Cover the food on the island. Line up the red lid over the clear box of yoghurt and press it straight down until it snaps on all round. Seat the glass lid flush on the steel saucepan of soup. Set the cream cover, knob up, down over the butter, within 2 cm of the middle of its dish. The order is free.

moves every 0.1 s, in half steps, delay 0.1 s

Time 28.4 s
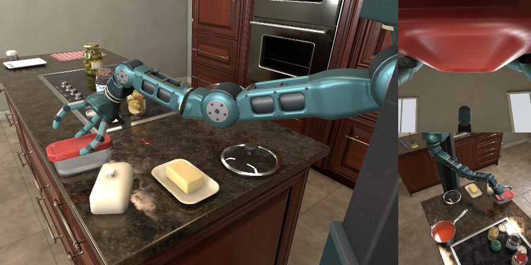C527 R414595427431561460512455411098t500437652i555531652m460523652e515562407

R502506495511500504500t500510500i488490500m498501500
R502506495511500504500t500508500i491492500m494503501
R501508497t500507500i492492500m493504500
R500508500t500506500i493494500m494503500
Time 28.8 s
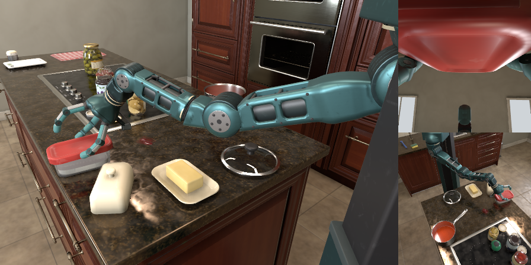C527 R414597426430562465513462408099t500437652i555531652m459524653e516567404

R500506504500498500500i493494500m495503500
R498502505500496500500t500505500i494495500
R497502508500494500500i494495500
R496502509500494500500t500507501i491493501m501499500
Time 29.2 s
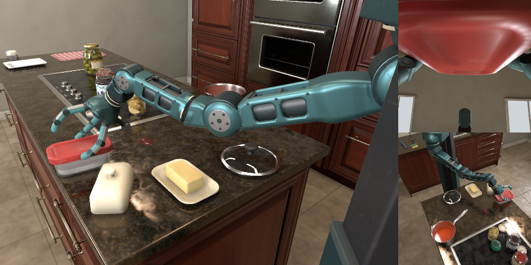C527 R414597426431562464515462408104t500437652i555532652m454527653e516567404

R496500509500494500500t500511501i487491501m506497500
R497500508t500514500i483488500m510494499
R498502505500498500500t500514500i481487500m510494499
Rt500512500i483488500m504498500
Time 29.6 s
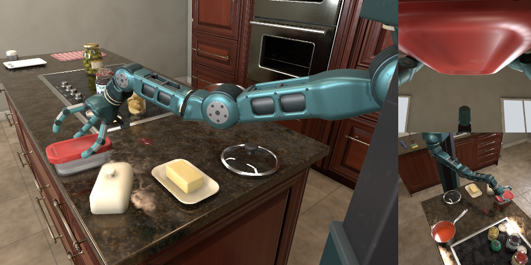C527 R413597427432562461517462409098t500438652i555532652m460523652e515563406

Rt500509500i486490500m498501500
Rt500507500i489491500m494504500
Rt500505500i492494500m495503500
Rt500502500i497498500m501500500
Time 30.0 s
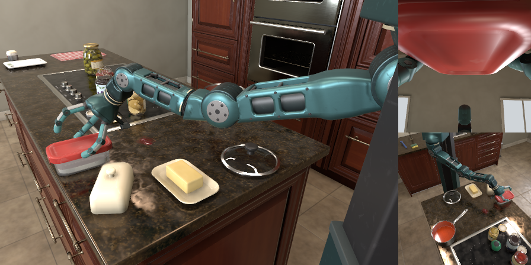C527 R413597427432562461518462409099t500437652i555532652m459523652e515562407

Rt500500501i501500500m504498500
Rt500499500m503498500
Rt500498500i501501500m501500500
R500500500t500498500i501501500m498501500
